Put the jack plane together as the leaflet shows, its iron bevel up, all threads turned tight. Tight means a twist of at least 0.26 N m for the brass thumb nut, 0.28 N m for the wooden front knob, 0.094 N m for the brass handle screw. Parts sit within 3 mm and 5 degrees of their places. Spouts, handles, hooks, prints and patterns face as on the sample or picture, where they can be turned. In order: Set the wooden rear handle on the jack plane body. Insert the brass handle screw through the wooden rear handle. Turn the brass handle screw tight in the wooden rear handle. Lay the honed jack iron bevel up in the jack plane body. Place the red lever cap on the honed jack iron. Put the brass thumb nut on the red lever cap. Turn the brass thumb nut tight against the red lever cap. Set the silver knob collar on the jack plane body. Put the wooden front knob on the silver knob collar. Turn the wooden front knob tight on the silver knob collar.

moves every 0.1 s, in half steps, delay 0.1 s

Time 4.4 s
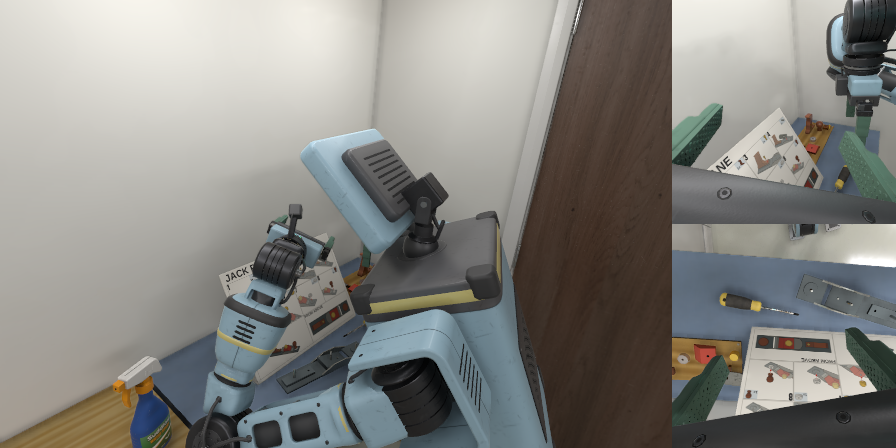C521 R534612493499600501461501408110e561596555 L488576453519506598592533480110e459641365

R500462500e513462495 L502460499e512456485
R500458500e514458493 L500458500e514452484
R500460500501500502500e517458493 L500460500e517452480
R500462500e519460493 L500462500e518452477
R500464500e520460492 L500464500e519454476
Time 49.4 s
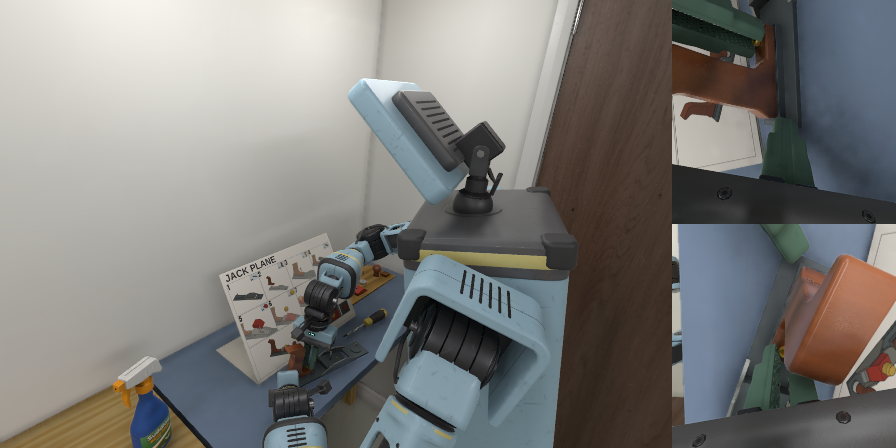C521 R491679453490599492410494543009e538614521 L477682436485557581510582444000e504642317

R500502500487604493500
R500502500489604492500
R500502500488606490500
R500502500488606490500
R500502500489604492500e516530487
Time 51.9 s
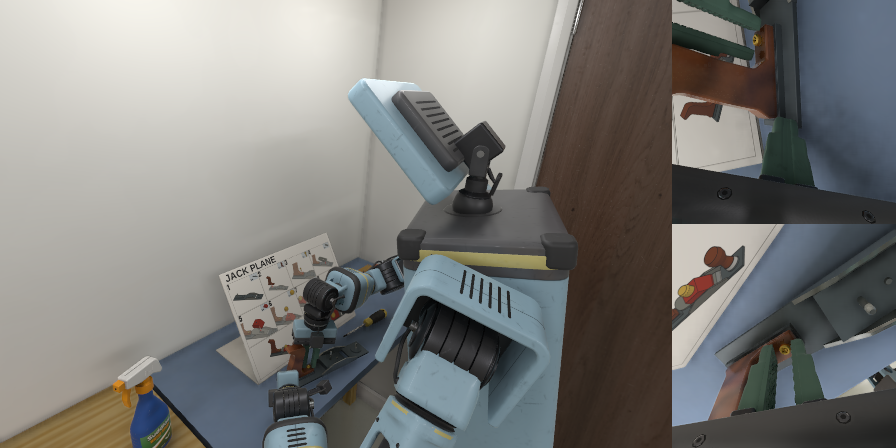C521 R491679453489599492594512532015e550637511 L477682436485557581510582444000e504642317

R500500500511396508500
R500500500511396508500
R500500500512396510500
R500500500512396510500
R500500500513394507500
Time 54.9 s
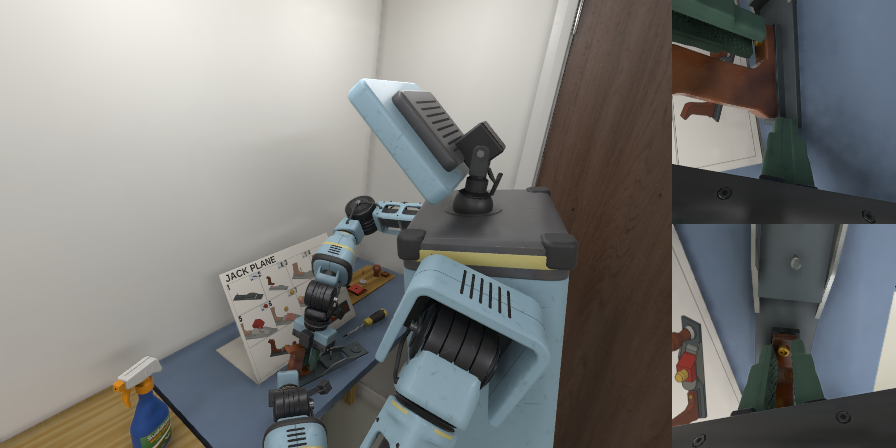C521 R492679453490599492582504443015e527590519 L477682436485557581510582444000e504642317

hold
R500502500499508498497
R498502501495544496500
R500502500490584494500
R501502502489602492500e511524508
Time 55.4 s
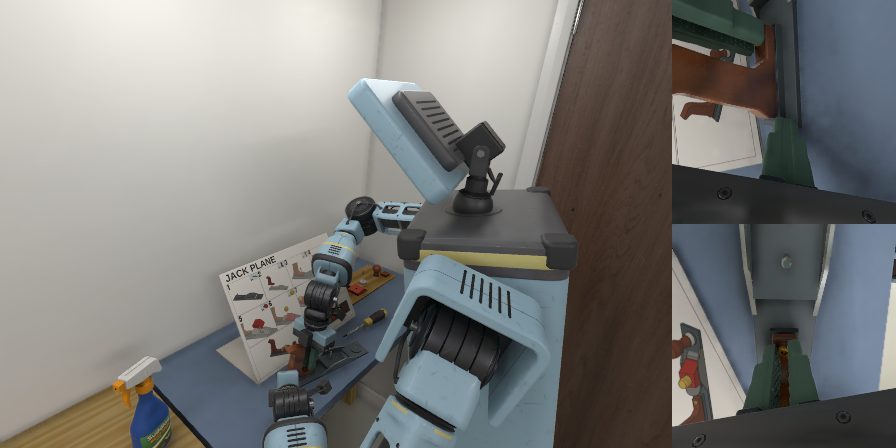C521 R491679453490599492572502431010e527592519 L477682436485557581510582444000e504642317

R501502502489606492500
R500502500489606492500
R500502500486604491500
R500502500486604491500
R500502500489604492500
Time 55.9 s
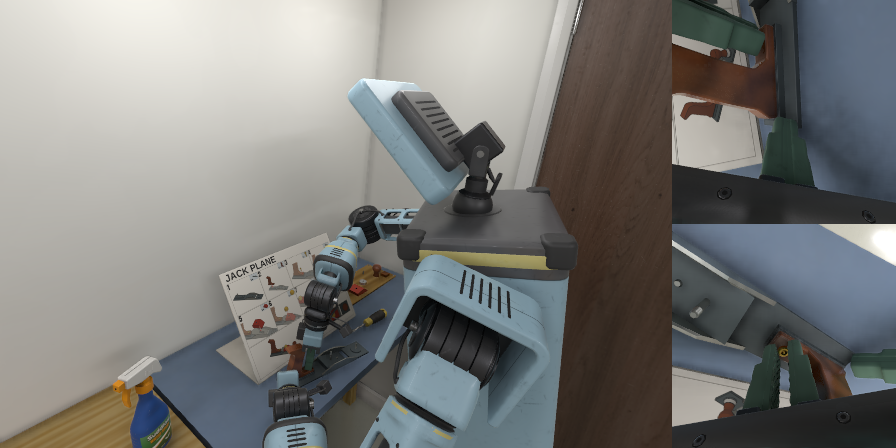C521 R491679453490599492482490402010e531599521 L477682436485557581510582444000e504642317

R500502500489606492500
R500502500487606493500e515528503
R500502500486604491500
R500502500486604491500
R500502500487606493500
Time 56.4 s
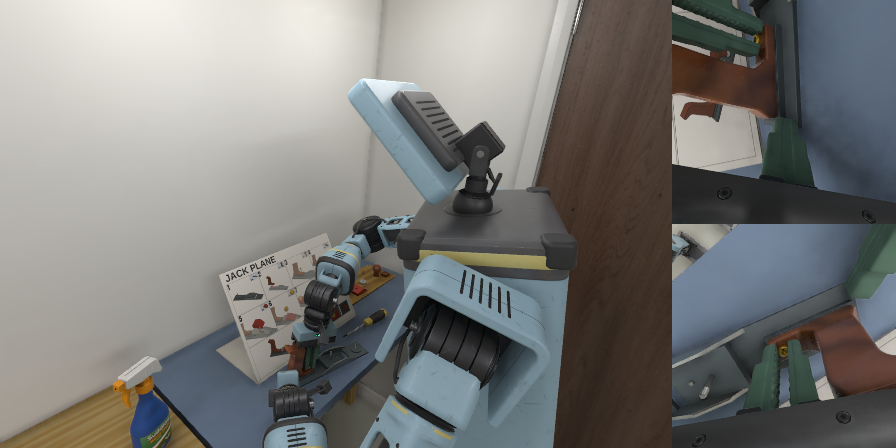C521 R491679453490599492407488464010e535608522 L477682436485557581510582444000e504642317

R500500500489606492500
R500500500488604490500
R500502500487604493500
R500502500487604493500e515528494
R500502500488604490500
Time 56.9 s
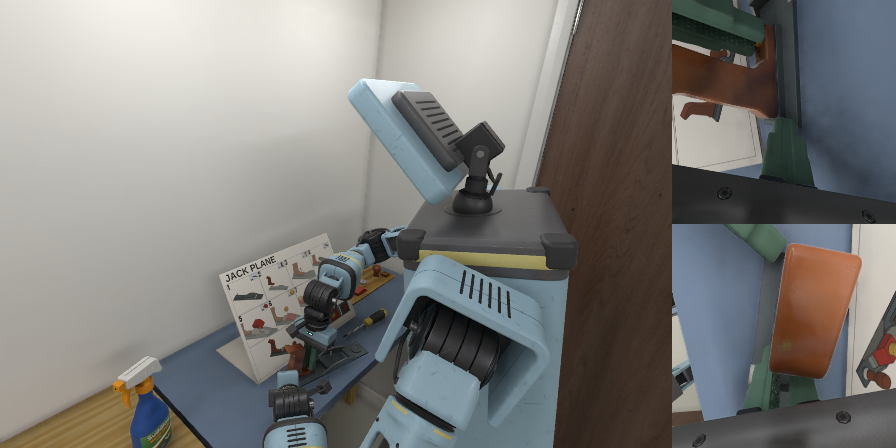C521 R492679453490599492420496560009e540617521 L477682436485557581510582444000e504642317

R498500501488606490500
R498500501489606492500
R498500501489604492500
R498500501487604493500
R498500501487604493500
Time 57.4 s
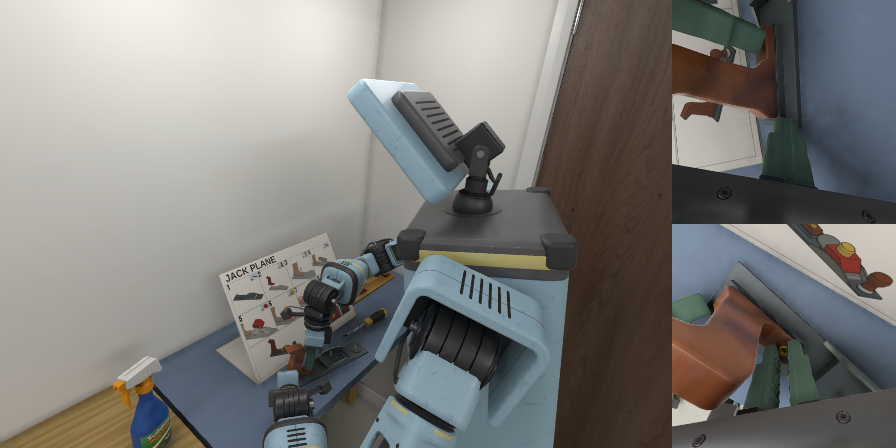C521 R492680453490599492508509599010e544626518 L477682436485557581510582444000e504642317

R498502501489606492500
R500502500488604490500
R500502500488604490500
R502502499488604490500
R501502497489604492500
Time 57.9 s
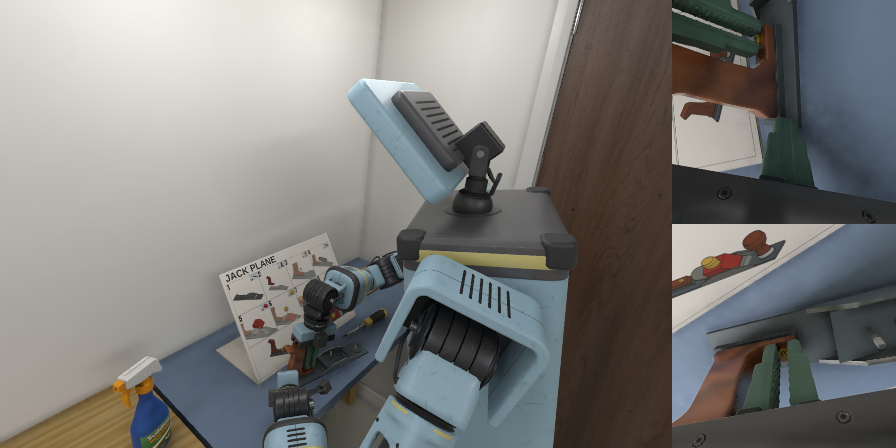C521 R491679454490599492588513545009e550636512 L477682436485557581510582444000e504642317

R501502497487604493500
R500500496487596493500
R498500496493560495500e508516480
R498500496
R498500496500502500500
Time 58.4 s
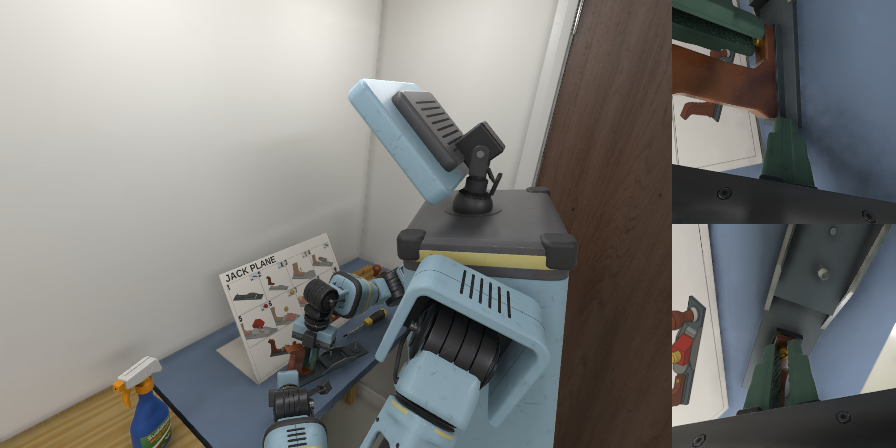C521 R492680454490599492592506461009e555644504 L477682436485557581510582444000e504642317

hold
R498500496498498501506
R498496496
R498492496501492502500
R498494496505454504500
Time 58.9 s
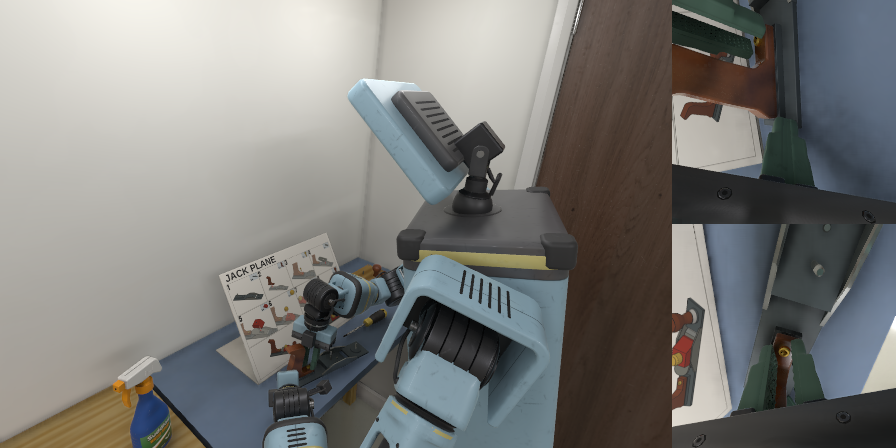C521 R492679453490599492592506461015e555644504 L477682436485557581510582444000e504642317

R499498498510414506500
R499500503511398508500
R499500503511396508500
R500500500512396510500
R500500500512396510500
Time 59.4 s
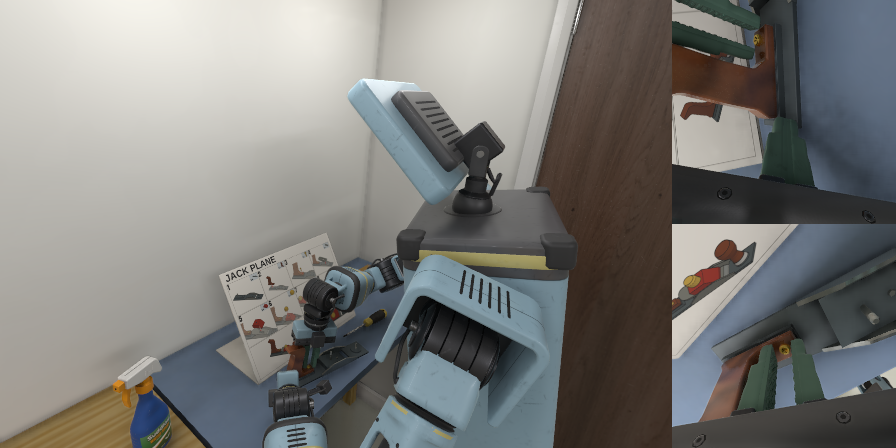C521 R491679453490599492590513542015e550637511 L477682436485557581510582444000e504642317

R500500500511396508500
R500500500511394508500
R500500500513394507500
R498500501513396507500
R498500501511396508500
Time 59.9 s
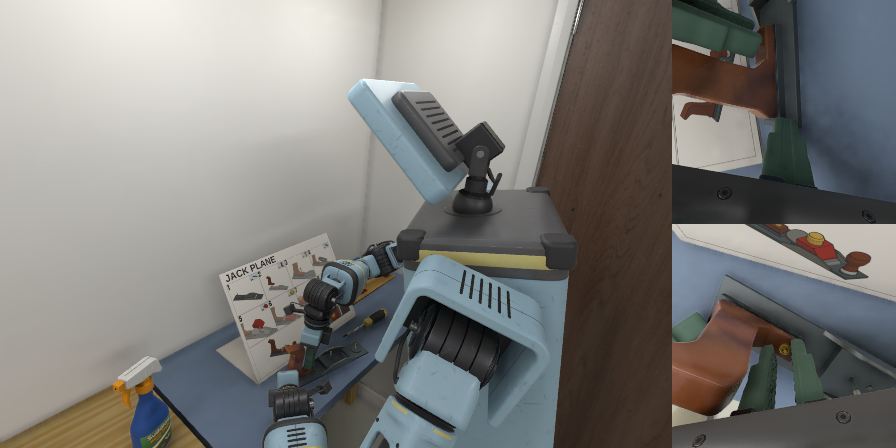C521 R491678453490599493512509599015e544627517 L477682436485557581510582444000e504642317

R500500500511396508500
R500500500511396508500
R498500501511396508500
R500500500511396508500
R500500500512394510500
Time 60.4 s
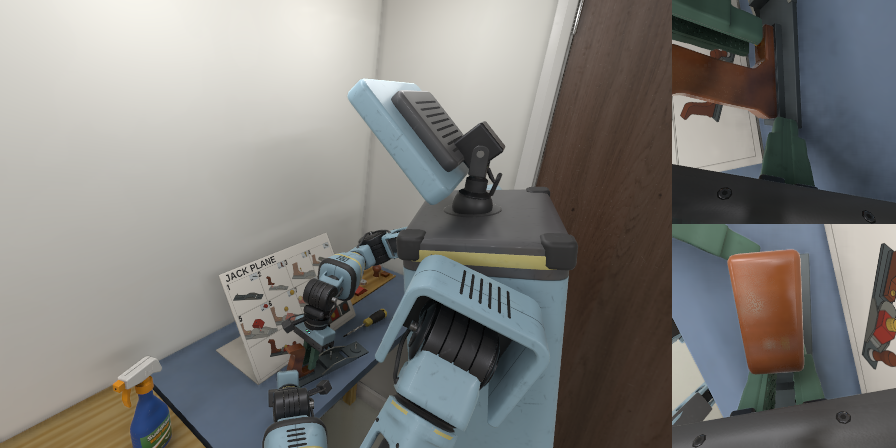C521 R491679453490599492423497563015e540618520 L477682436485557581510582444000e504642317

R500500500511394508500
R500500500513396507500
R500500500511396508500
R500500500511394508500
R498500501511394508500
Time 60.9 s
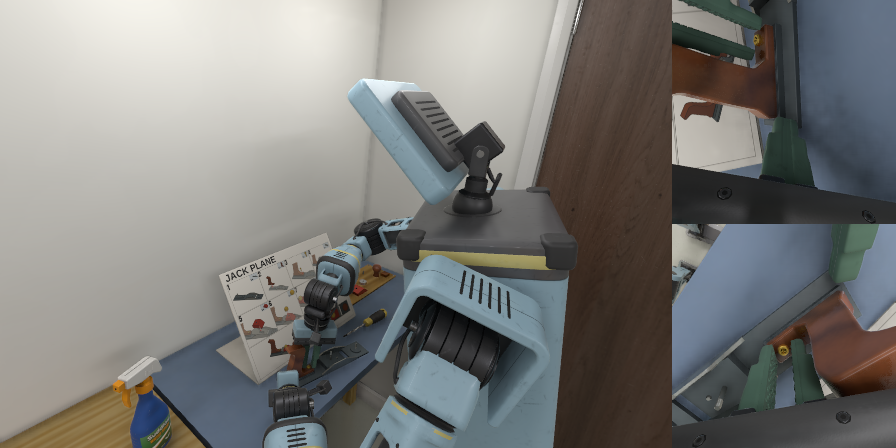C521 R491679453490599492406488468015e535609522 L477682436485557581510582444000e504642317

R497500499511396508500
R500500500514396509500e482464496
R500500500514396509500
R500500500511396508500
R500500500511394508500
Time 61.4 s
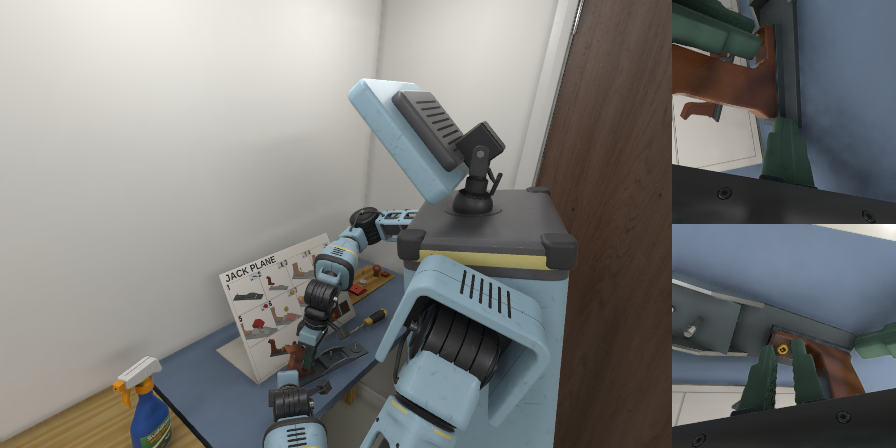C521 R491679453489599493478490403015e531600521 L477682436485557581510582444000e504642317

R500500500513394507500
R500502500513396507500
R498504501511396508500
R498504501511402508500
R500502500507440505500
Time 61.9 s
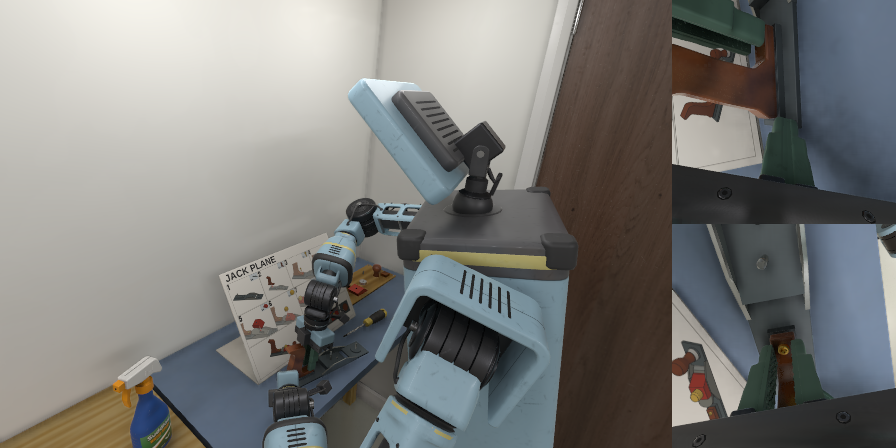C521 R491679453490599492570502428015e527592520 L477682436485557581510582444000e504642317

R500502500503478501500
hold
hold
R501500502500502500497
R501502502500508500500
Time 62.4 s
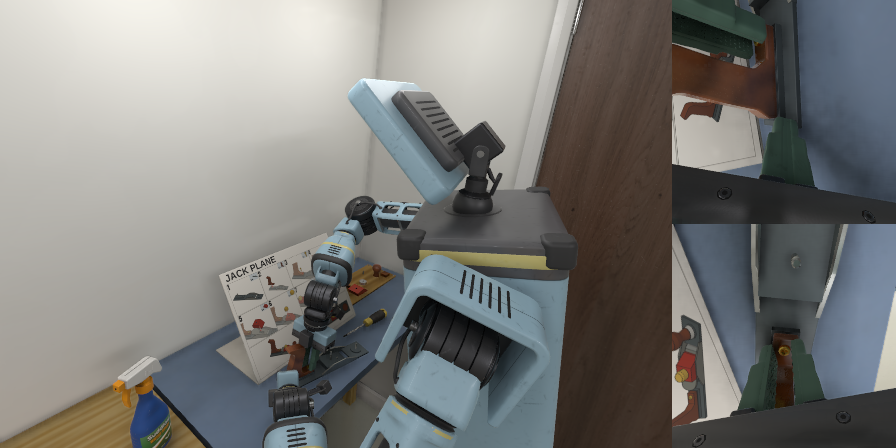C521 R491679453490599492582504442015e526590519 L477682436485557581510582444000e504642317

R501502502495544496500
R500500500490584494497
R498500501489602492500
R498500501489604492500
R498500501487604493500e513524507
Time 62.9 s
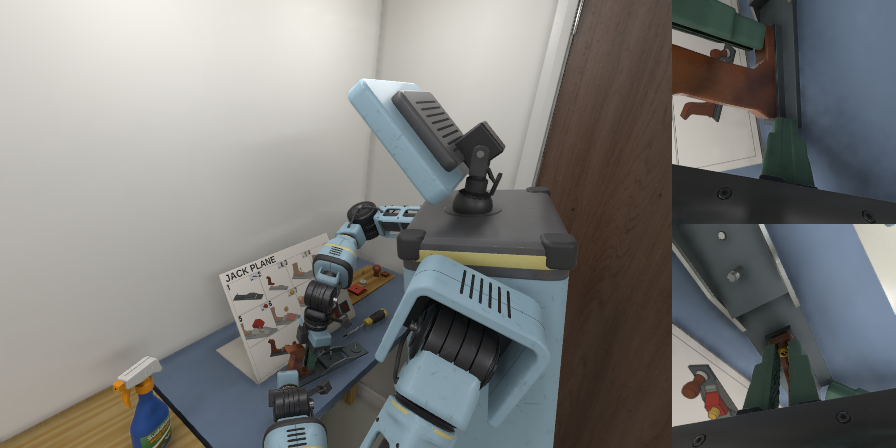C521 R492679453490599493532496405010e529595520 L477682436485557581510582444000e504642317

R499502503487604493500
R501502502488604490497
R503502501488604490508
R504502500488604490500
R504502498486602491500
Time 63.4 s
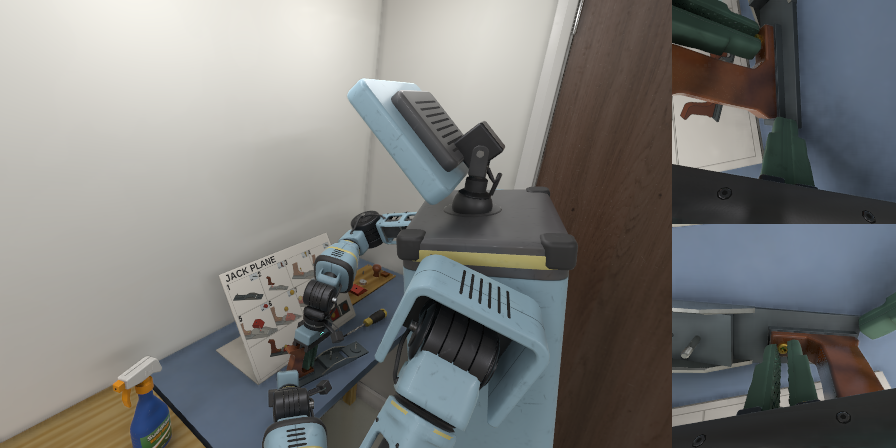C521 R491679453490599492437488423009e532603522 L477682436485557581510582444000e504642317

R502502499489604492500
R502502499489604492500
R501502497487604493500e512528498
R501502497487604493500
R500500500488604490500
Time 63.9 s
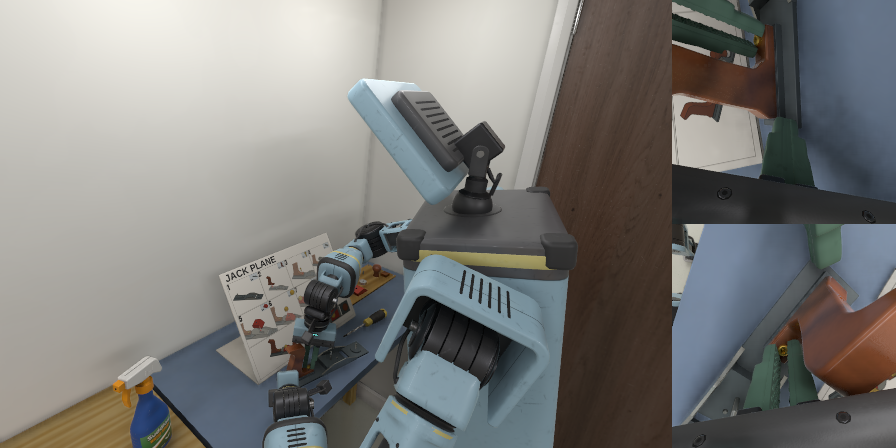C521 R492680453489599492401490512009e537611522 L477682436485557581510582444000e504642317

R499500498489598492500
R499500498494560497500
hold
R497500499498502501500
hold
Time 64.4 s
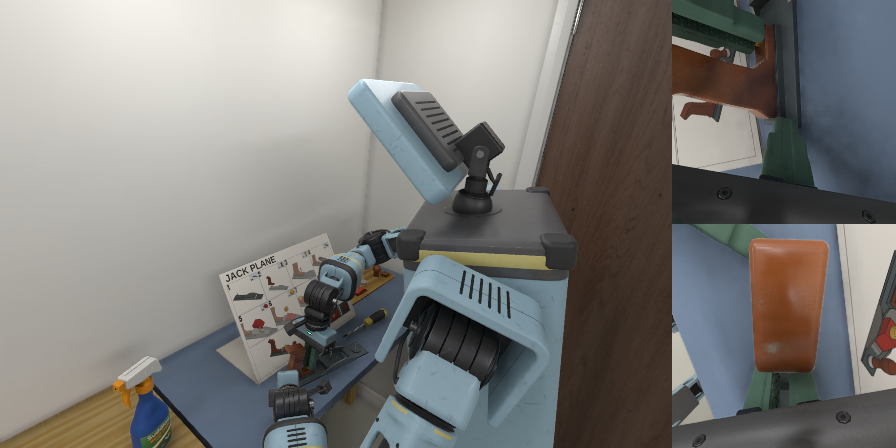C521 R492680453490599493423497564009e540617521 L477682436485557581509582444000e504642317

R497500499500500500510
R497496499500500500506
R497494499501492502500
R500496500505458504500
R500500500509422504500
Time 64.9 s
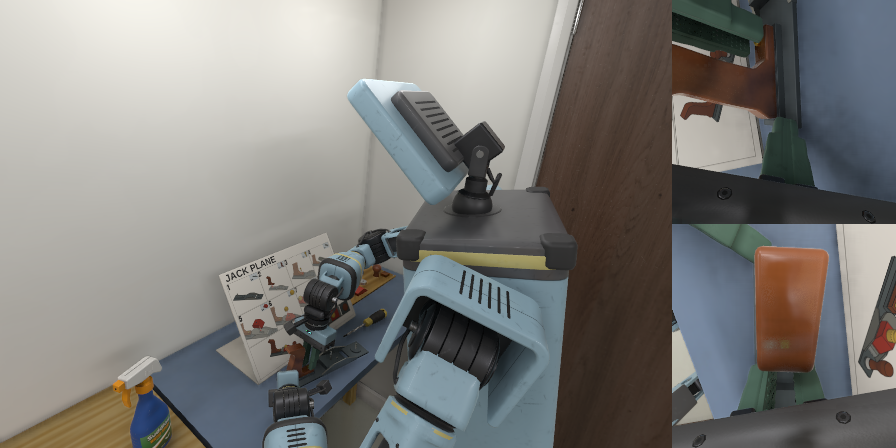C521 R491679453489599492419496559015e539617521 L477682436485557581510582444000e504642317

R500500500510404506500
R500500500511402508500
R500500500511402508500
R499500498511402508500
R498500501511402508500
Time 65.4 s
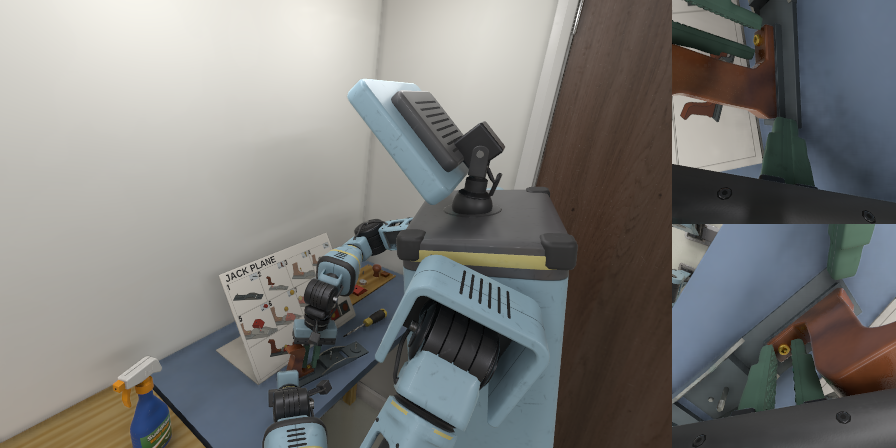C521 R491679453489599492405488472015e536609522 L477682436485557581510582444000e504642317

R500500500511400508500
R500500500511402508500
R500500500512404505500
R498500501513402507500
R498500501511402508500
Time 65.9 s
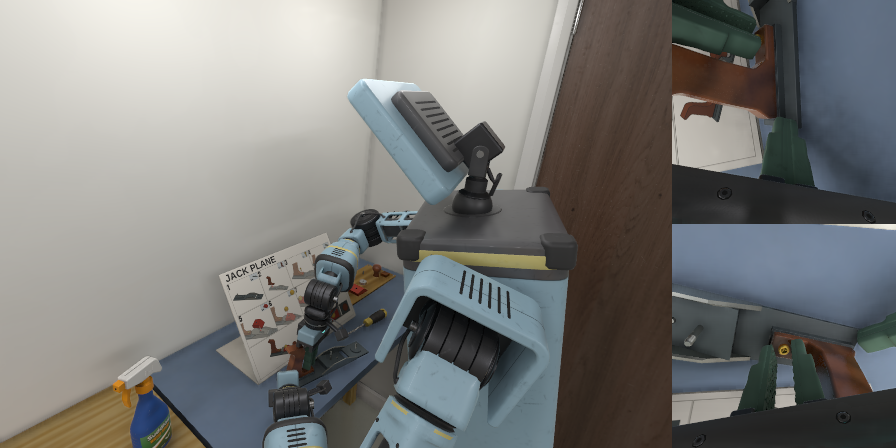C521 R491679453490599493467490406015e532602522 L477682436485557581510582444000e504642317

R500500500510402506500
R500500500511402508500e485466492
R500500500511402508500
R500500500511408508500
R495502496502442508500
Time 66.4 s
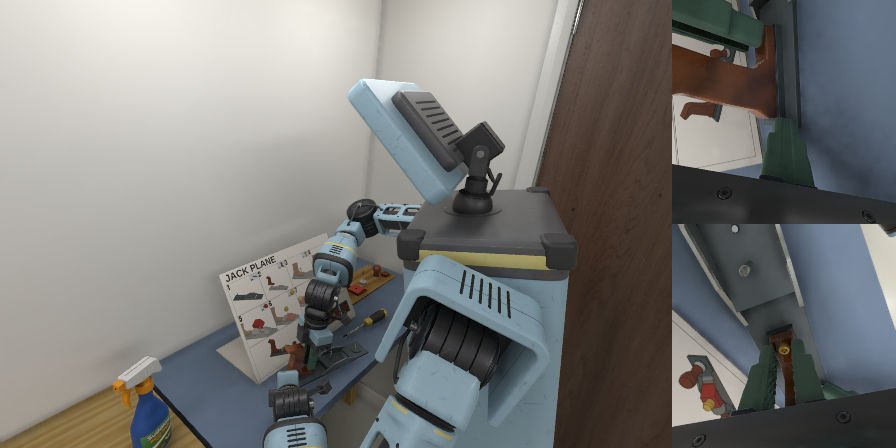C521 R491679453489599492557500418015e528593520 L477682436485557581510582444000e504642317

R492504493492480506500
R495504498491498505500
hold
hold
hold
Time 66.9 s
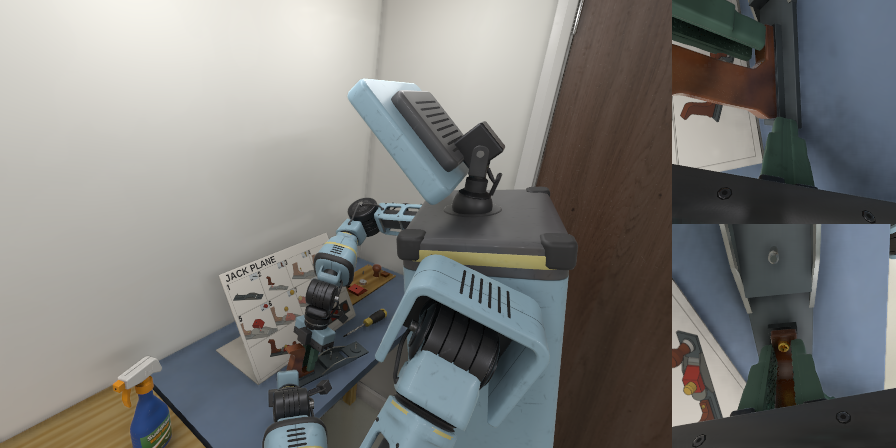C521 R490679452486598487570500429015e529593522 L477682436485557581510582444000e504642317

R499502498500500500494
R499504498
R499504498500500500497
R499504498500502500500
R499506498500516500497
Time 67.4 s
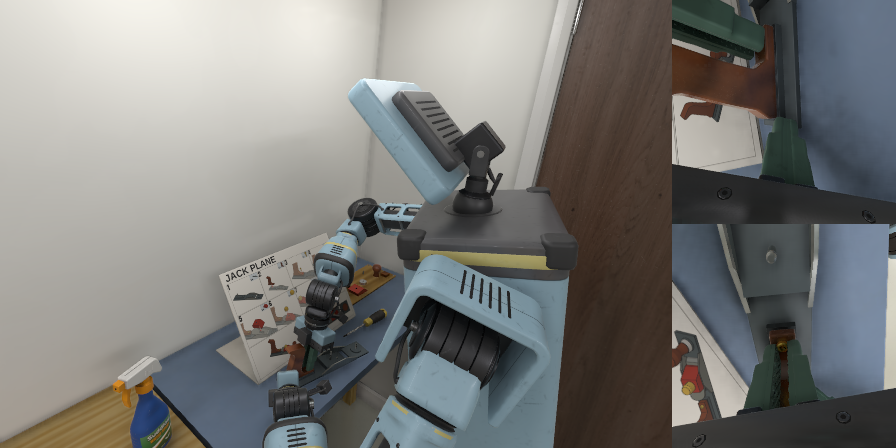C521 R491679452486598487570500428009e529593521 L477682436485557581509582444000e504642317

R498508501500532500500
R498510501500538500497
R498510501500536500500
R499510498500524500500
R499510498
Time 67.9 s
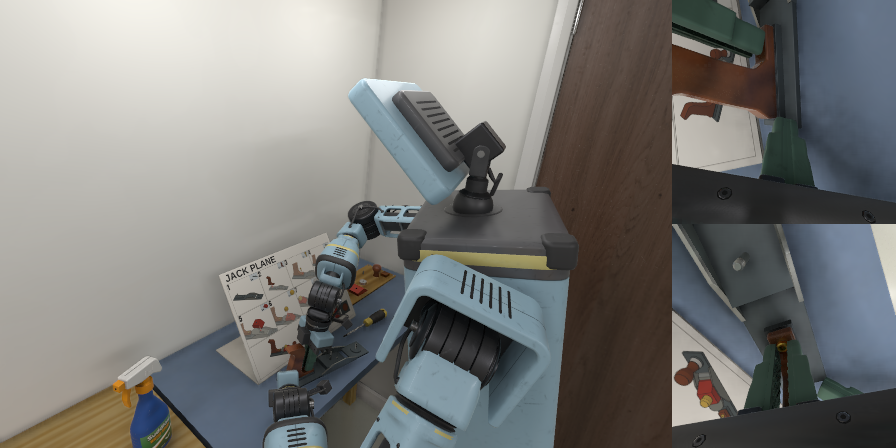C521 R490679452483598491548501412009e529595521 L477682436485557581509582444000e504642317

hold
hold
R499510498497516499500
R498508501497534499500
R498510501500540500500
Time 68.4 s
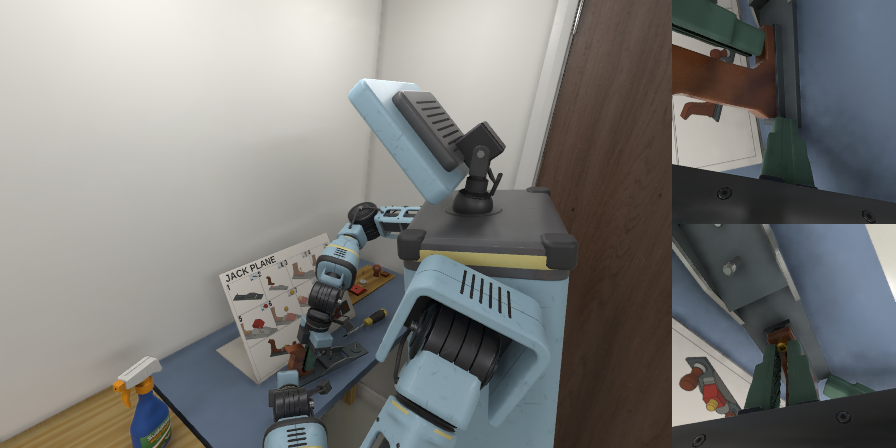C521 R490679452482598493539500408009e529596521 L477682436485557581509582444000e504642317

R498510501500538500500
R500510500498524501500
hold
R499510498499504498500
hold
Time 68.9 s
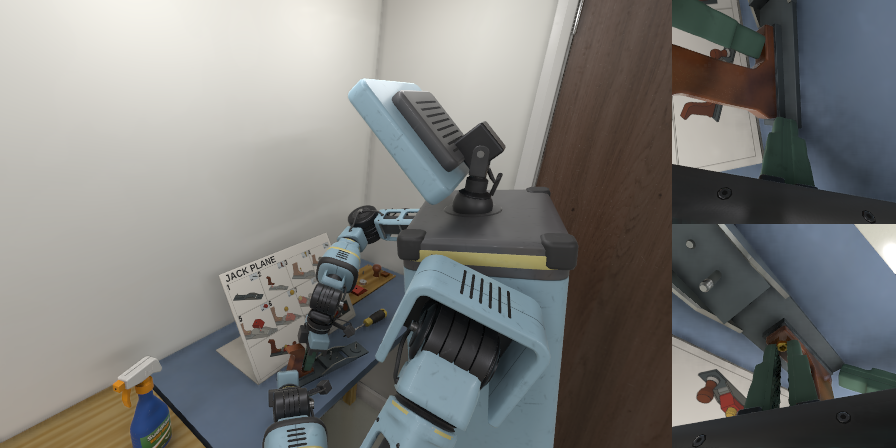C521 R490679453481598497519500402009e529598520 L477682436485557581510582444000e504642317

hold
R500504500500500500506
R500500500500498500500
R500500500500488500500
R500498500500476500500
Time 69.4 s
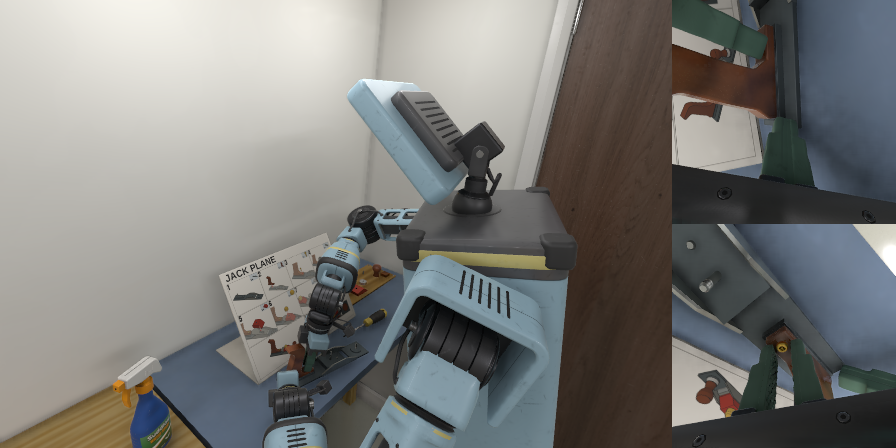C521 R490679452481598496520500402015e529598520 L477682436485557581510582444000e504642317

R500498500500470500500
R500500500500470500500
R500502500500470500500
R500502500500468500500
R501500497500470500500
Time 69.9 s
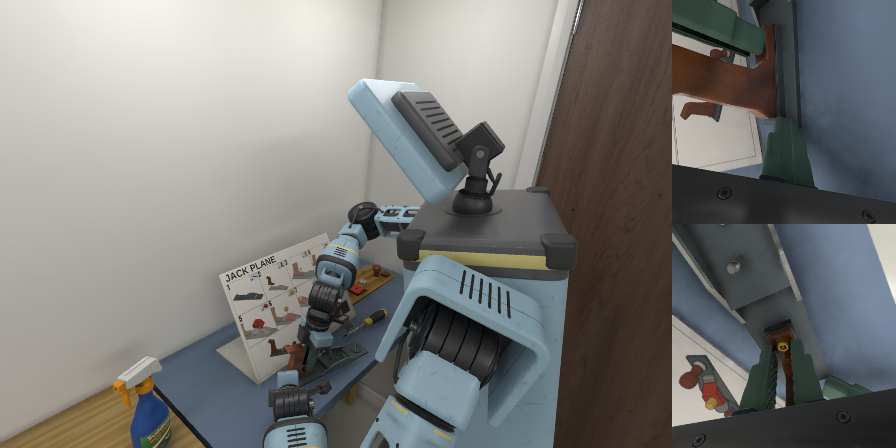C521 R490679452483598491547500412015e529596521 L477682436485557581510582444000e504642317

R501500497500470500500
R502502499499470498500
R500502500499472498500
R500500500500482500500
hold
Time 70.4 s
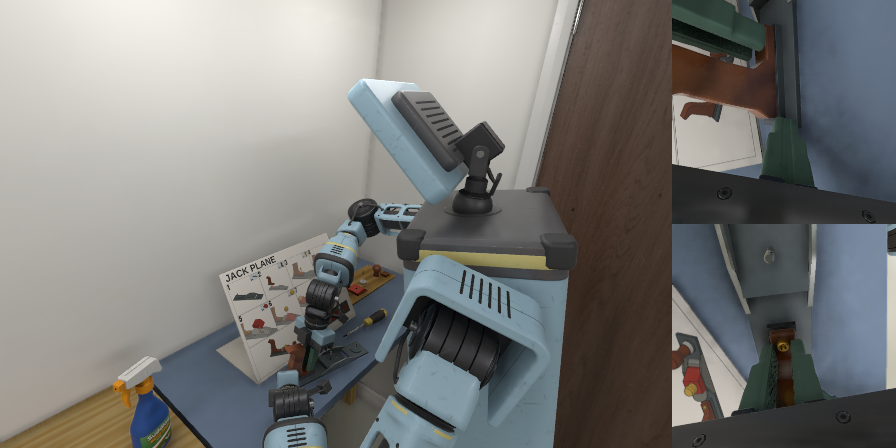C521 R490679452486598487569500428015e529593522 L477682436485557581510582444000e504642317

hold
R500504500500500500494
hold
R499504498
R499504498500504500497
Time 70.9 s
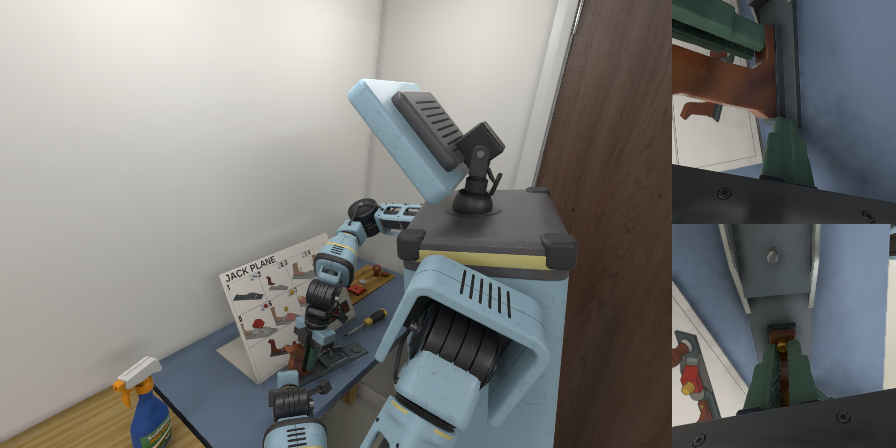C521 R491679452486598486570500429009e529593522 L477682436485557581510582444000e504642317

R498506501500518500500
R498508501500532500497
R498508501500538500500
R498510501500538500500
R498510501500524500500
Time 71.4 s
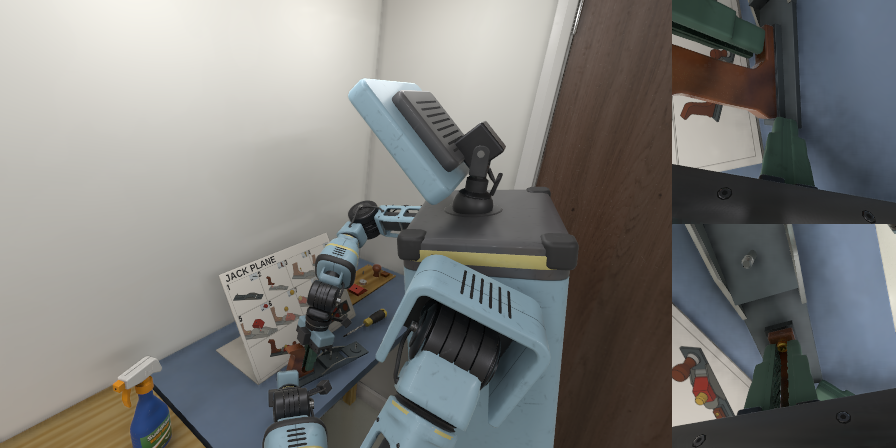C521 R490679452484598490552500415009e529595521 L477682436485557581509582444000e504642317

R500510500500508500497
hold
hold
R500508500500518500500
R498508501500534500500
R498508501500540500500
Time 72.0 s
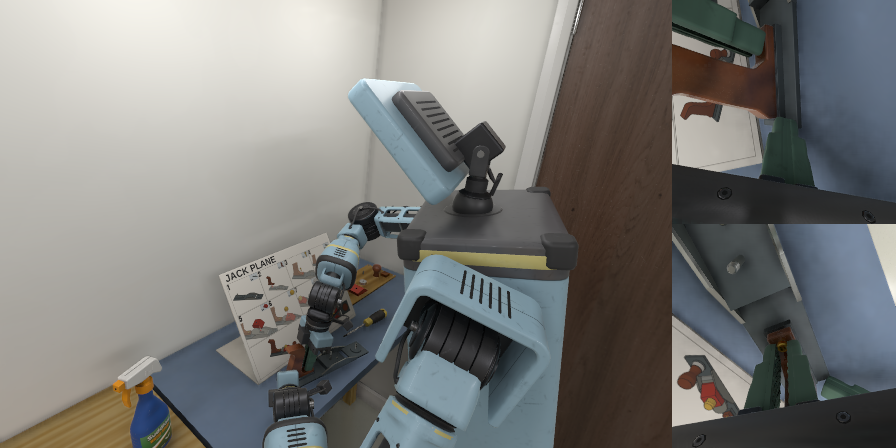C521 R490679452483598492542500409009e529596521 L477682436485557581510582444000e504642317

R498510501497538499500
R500510500497524499500
hold
R500510500500504500500
hold
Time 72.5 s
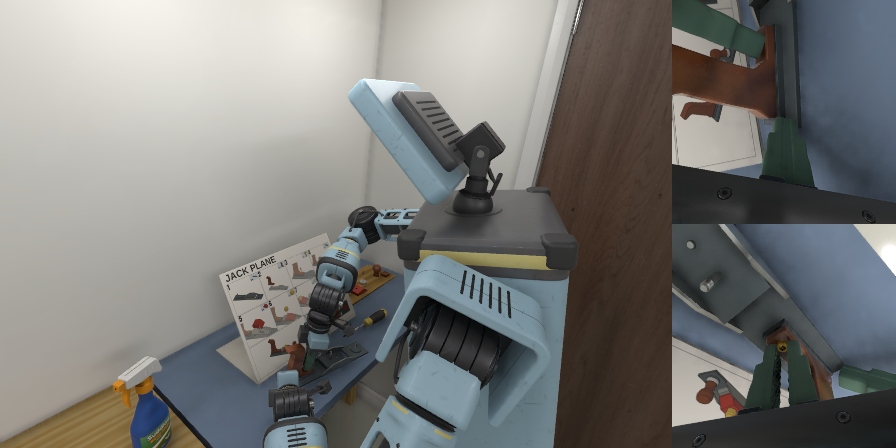C521 R490679453481598496519500402009e530599520 L477682436485557581509582444000e504642317

hold
R500502500500502500510
R500494500500502500506
R503488501
R505480502
R515472503
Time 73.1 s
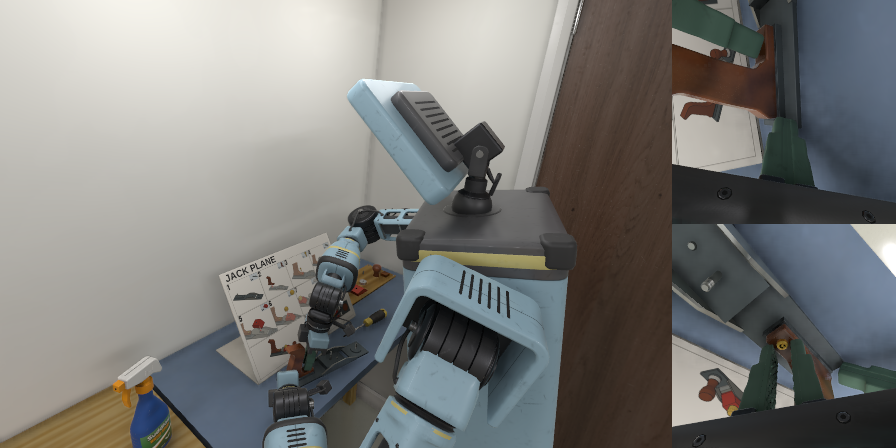C521 R490678453481598497518500402015e530598521 L477682436485557581510582444000e504642317

R526466507499502498500
R545472517494512497500e526482534
R562482529488520495500
R568490535485526492500
R564494537484530490500
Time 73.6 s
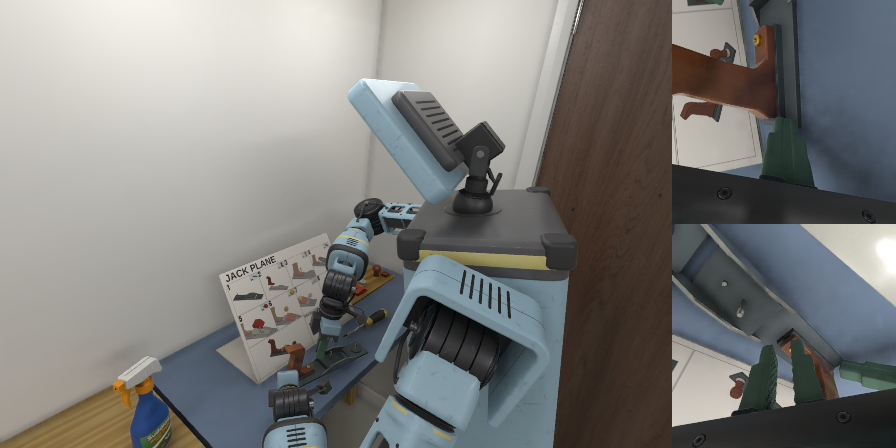C521 R500671457483598494510496401015e536594529 L477682436485557581510582444000e504642317

R559496539484532490500
R557496540484532490500
R556496543484532490500
R552496547485532492500
R550498548485532492500
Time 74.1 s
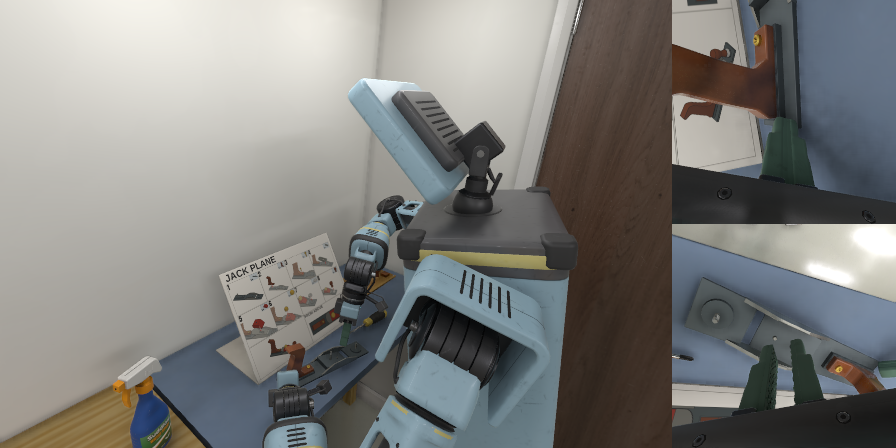C521 R517669468487598483479481404015e557595543 L477682436485557581510582444000e504642317

R548498549484532490500
R545496551484532490500
R542498555482532491500
R538498557483532493500
R537498558485530492500
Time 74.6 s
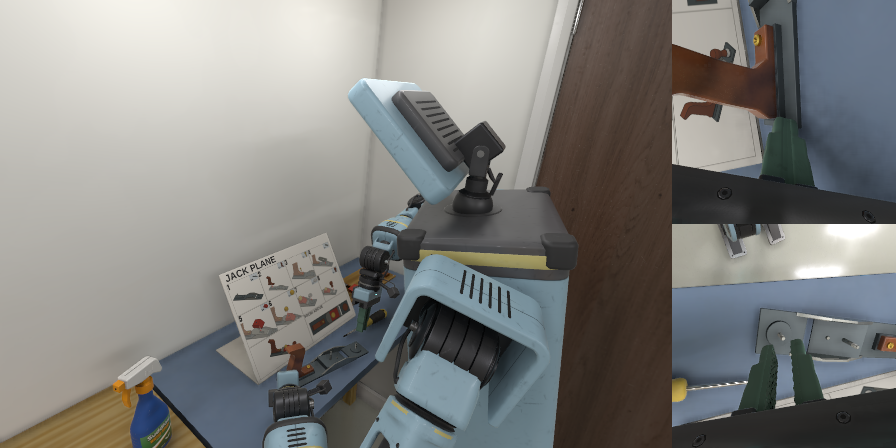C521 R530668482488595471449469420015e586591552 L477682436485557581510582444000e504642317

R535498558484530490500
R532498562484532490500
R529498564485532492500
R525498566485532492500
R523498565484532490500
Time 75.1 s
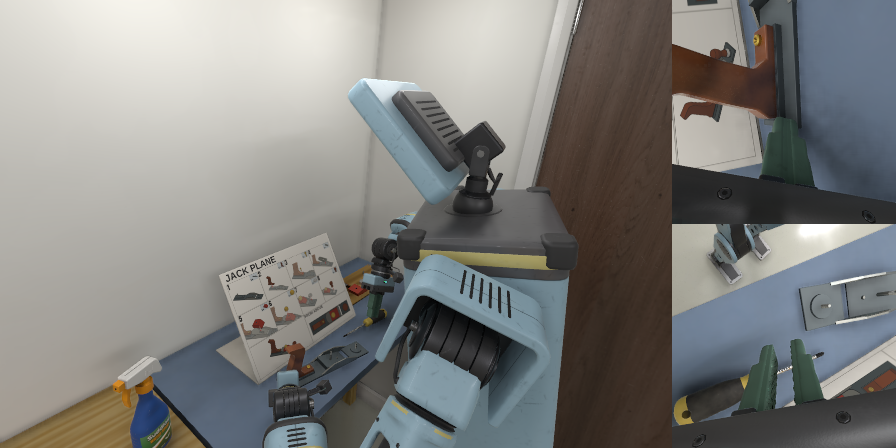C521 R540667498484591461425464444015e611585551 L477682436485557581510582444000e504642317

R519498567484532490500
R514498567485532492500
R511498569485532492500
R507498571484532490500
R505500570484532490500
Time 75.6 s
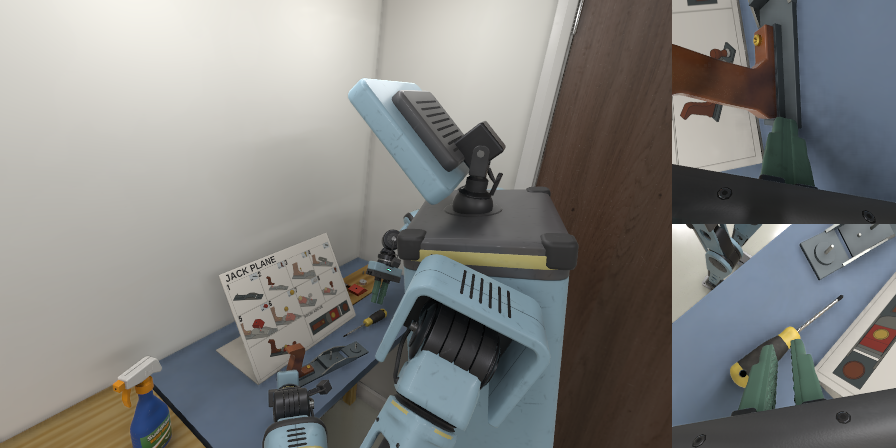C521 R544666517478586453410464476015e623581547 L477682436485557581510582444000e504642317

R499500568485532492500
R493500569485532492500
R487500570484532490500
R480500569484532490500
R473500566485532492500
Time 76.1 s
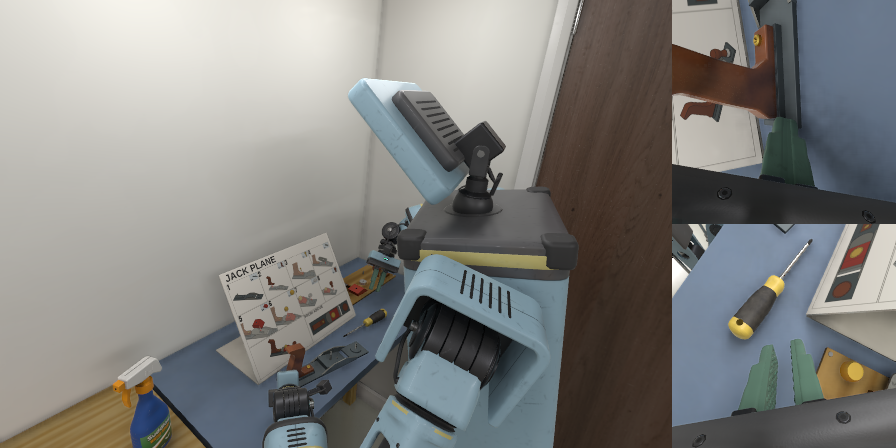C521 R543666536469580448405470511015e623581547 L477682436485557581510582444000e504642317

R467500562485532492500
R459500560485532492500
R452502554485532492500
R444502547485532492500e446510512
R438502541485532492500
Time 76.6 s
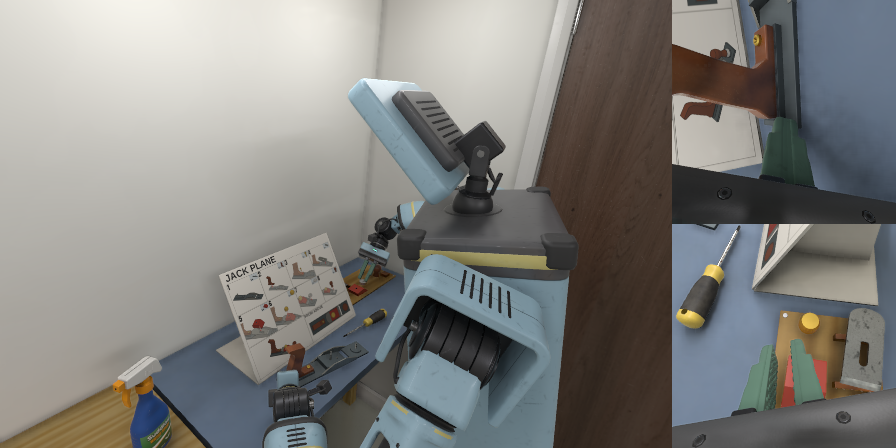C521 R533666553459574447412482543015e613585550 L477682436485557581510582444000e504642317

R432502533485532492500
R432508522485532492500
R428510513487528493500
R429512506490524494500
R443512498494516497500
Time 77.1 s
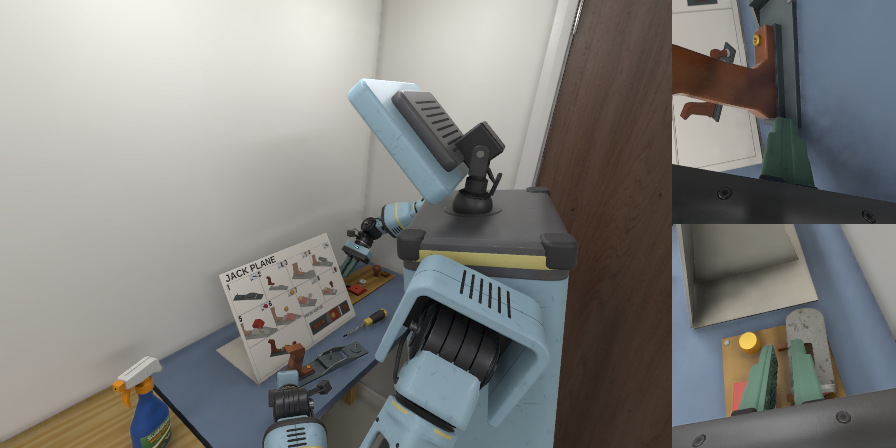C521 R515667561449570449427497569015e597589552 L477682436485557581510582444000e504642317

R463514494
R484510495500502500500
hold
R500500500
hold
